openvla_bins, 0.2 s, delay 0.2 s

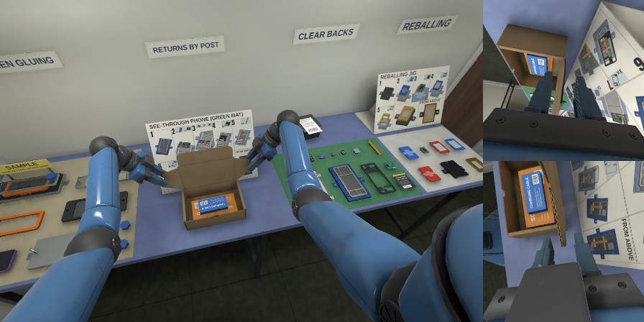R 32 9 892, -56 64 52, -22 -73 65, 34. L -286 64 844, 56 45 70, -23 -72 65, 34. Base. Camera 829, 0 -66 -75

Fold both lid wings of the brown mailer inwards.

128 128 128 128 128 128 77 128 128 128 128 129 129 76 128 128 128
